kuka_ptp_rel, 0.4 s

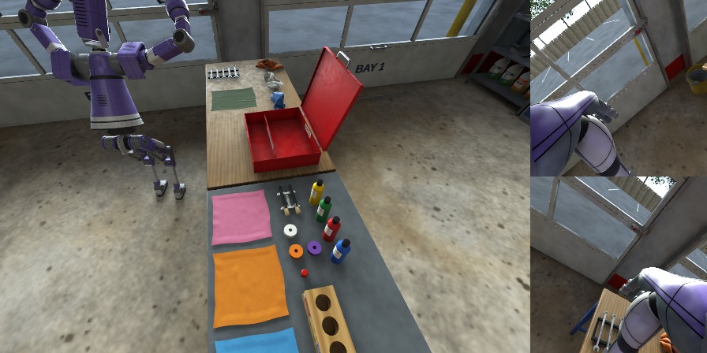R joints 32 106 35 98 104 -90 17, 409 -413 1265, 0 0 -100, 100 0 0, 96, tips 15 -12 123, 21 106 124, 4 106 125, -13 107 122. L joints 161 40 -69 107 104 -113 70, 370 121 1332, 0 0 -100, -100 0 0, 96, tips 15 12 123, 21 -106 124, 4 -106 125, -13 -107 122. Torso joints 417. Base. Camera -1314 -882 1734, 64 -2 -76, -5 -100 -2

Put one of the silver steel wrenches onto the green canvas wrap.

R: PTP_REL {A1 -0.07, A2 -0.03, A3 -0.03, A4 -0.13, A5 -0.02, A6 0.05, A7 -0.14}
L: PTP_REL {A1 -0.02, A2 -0.15, A3 -0.06, A4 -0.09, A5 -0.06, A6 0.02, A7 0.02}
SET_base({forward 31.3, left -1.9, turn_left -8.32})
